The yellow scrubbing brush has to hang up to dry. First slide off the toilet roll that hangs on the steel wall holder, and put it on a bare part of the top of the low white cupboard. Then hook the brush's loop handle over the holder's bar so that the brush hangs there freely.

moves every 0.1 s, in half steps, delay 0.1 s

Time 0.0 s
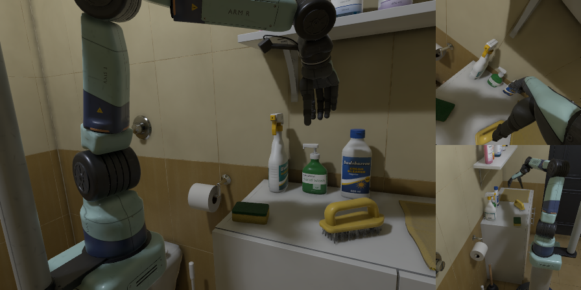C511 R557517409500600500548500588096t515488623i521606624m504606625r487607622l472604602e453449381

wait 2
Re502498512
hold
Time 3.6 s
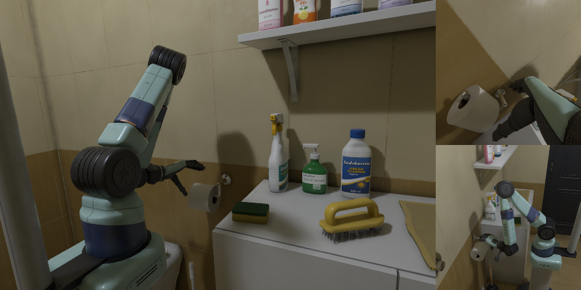C511 R468584496565570529545433559096t515488623i521606624m504606625r487607622l472604602e462475461

R467562523521472487500e406594594
R481542514513480494500e429560556
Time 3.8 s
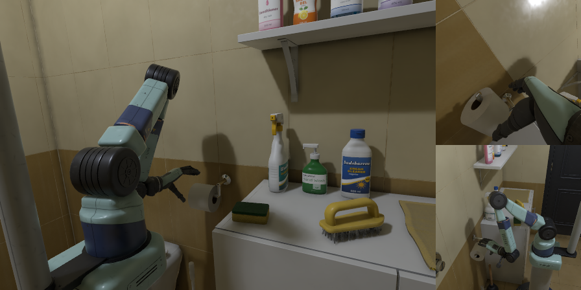C511 R464590499566564540536427558096t515488623i521606624m504606625r487607622l472604602e454487474

hold
R499508503502496499500
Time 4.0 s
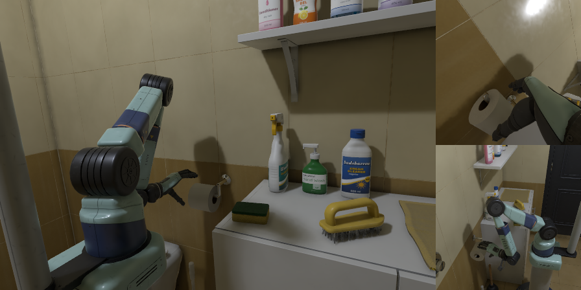C511 R463594501565561546531424557096t515488623i521606624m504606625r487607622l472604602e447493480

R500502500
R500500500
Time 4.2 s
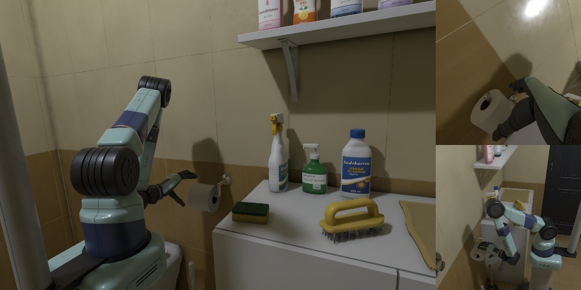C511 R463594501564561547531424557096t515488623i521606624m504606625r487607622l472604602e445494481

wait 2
Rt500497499i500504498m500502499
Rt500489495i500512494m500508496r500505498l500502499
Rt500482489i500520487m500513492r500511493l499507495
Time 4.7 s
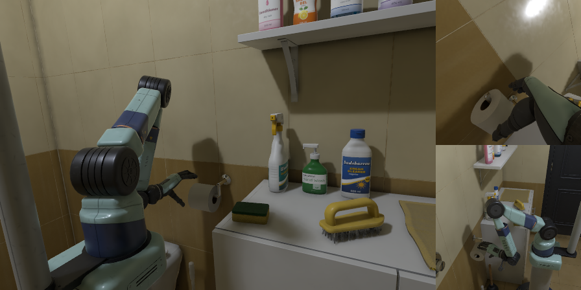C511 R463594501564561547531424557096t515487623i521606624m504607625r487607622l472604602e445494481

Rt500481486i500521485m500519486r500520487l498515488
Rt503486488m500513489r500515489l498516485
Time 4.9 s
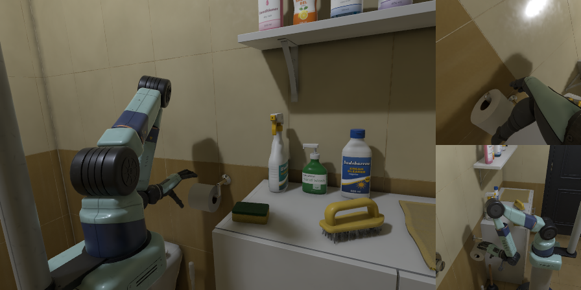C511 R463594501564561547531424557096t515477618i521615620m504614621r487612619l472606601e445494481

Rt500493493i500507493m500510492
Rm500505496r500506494
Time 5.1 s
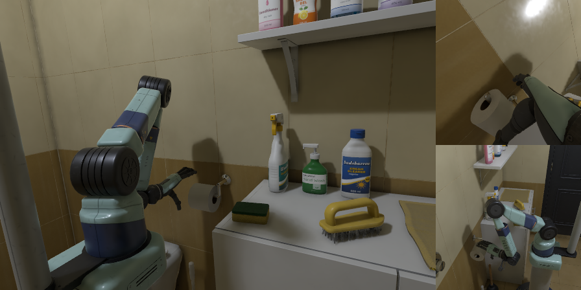C511 R463594501564561547531424557096t516467609i521627610m504625612r487625610l470617592e445494481

Rl500504496
R503502501t499503504i500494505m500495504r500495504l501498502
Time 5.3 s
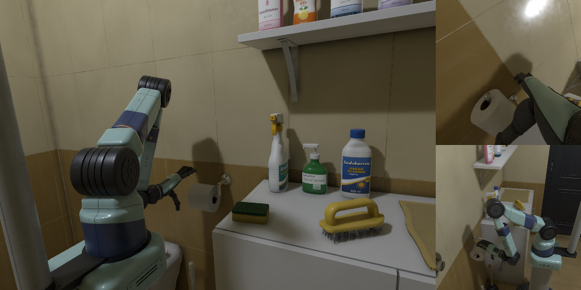C511 R463594501564561547531424557096t516464607i521629608m504629609r487627608l470620589e445494481

R511510509t500504505i500494505m500495505r500495504e485506505
R524524518t500505505i500494505r500495504e470512511
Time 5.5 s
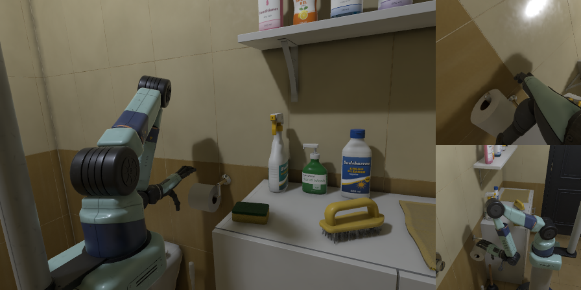C511 R463594501564561547531424557096t515465608i521628608m504629610r487629606l471621588e446494481

R539538530t500505503i500496503m500496503r500497503e453522519
R549550535t500504502e465534522
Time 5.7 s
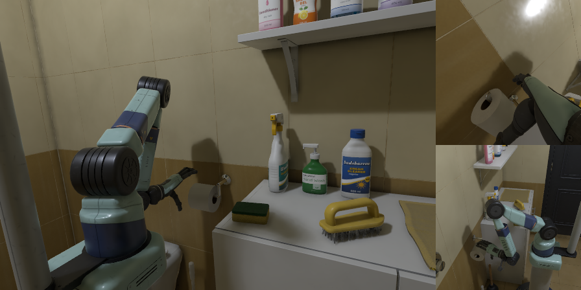C511 R464595502564561547531424557096t515468611i521624612m504625613r487624610l471618591e444495481

R551552536m500497502
R548548531t500503502i500497502r500499500
